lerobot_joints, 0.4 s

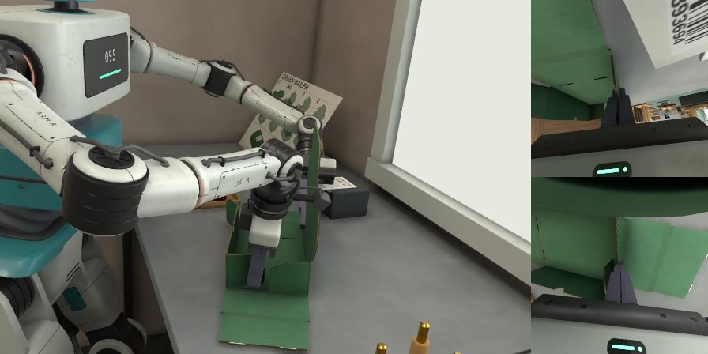R joints 74 36 -85 93 89 -78 53, 456 -109 33, -10 23 -97, 2 -97 -23, 0. L joints 69 44 -87 71 133 -55 95, 544 126 48, 5 -78 -62, 100 5 3, 2. Torso joints 356. Base. Camera 515 -913 536, -6 93 -35, 99 10 8
{"right_j1.pos": 74.0, "right_j2.pos": 35.8, "right_j3.pos": -85.3, "right_j4.pos": 92.6, "right_j5.pos": 89.2, "right_j6.pos": -78.2, "right_j7.pos": 53.0, "right_grip.pos": 0, "left_j1.pos": 68.6, "left_j2.pos": 44.5, "left_j3.pos": -86.9, "left_j4.pos": 71.3, "left_j5.pos": 133.1, "left_j6.pos": -55.4, "left_j7.pos": 94.9, "left_grip.pos": 2, "t1.pos": 355.7, "forward.pos": 0.0, "left.pos": 0.0, "turn_left.pos": 0.0}

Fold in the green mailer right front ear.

{"right_j1.pos": 75.5, "right_j2.pos": 27.0, "right_j3.pos": -88.6, "right_j4.pos": 90.1, "right_j5.pos": 87.4, "right_j6.pos": -81.3, "right_j7.pos": 60.1, "right_grip.pos": 4, "left_j1.pos": 67.5, "left_j2.pos": 43.7, "left_j3.pos": -87.0, "left_j4.pos": 70.0, "left_j5.pos": 133.1, "left_j6.pos": -55.2, "left_j7.pos": 93.7, "left_grip.pos": 0, "t1.pos": 356.8, "forward.pos": -0.1, "left.pos": 0.0, "turn_left.pos": 0.0}
